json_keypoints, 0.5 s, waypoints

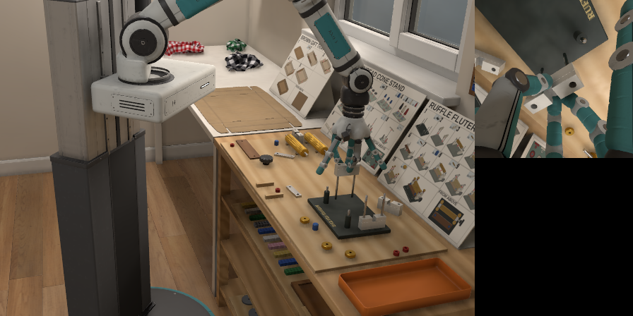R 564 245 127, 1 -5 -100, -63 77 -4, 13, tips 0 -16 147, 99 -32 141, 7 12 145, -8 11 146, -99 -32 141. Base. Camera 838 -1255 792, -35 85 -40, 92 39 3
{"arm": {"points": [562.9, 251.4, 246.5, 573.9, 232.4, 127.4, 553.1, 257.9, 125.9], "thumb": [0.0, -16.0, 146.5], "index": [99.0, -31.8, 140.7], "middle": [7.1, 11.7, 145.3], "ring": [-7.5, 11.5, 145.9], "little": [-98.6, -32.0, 140.9]}, "base": [0.0, 0.0, 0.000]}

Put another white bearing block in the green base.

{"arm": {"points": [562.9, 251.5, 224.7, 573.8, 232.8, 105.6, 553.6, 257.6, 104.2], "thumb": [0.0, 9.5, 129.0], "index": [99.7, -32.0, 140.5], "middle": [15.2, -6.3, 138.3], "ring": [-13.4, -8.5, 137.6], "little": [-100.6, -32.7, 139.7]}, "base": [-0.1, 0.1, 0.000]}
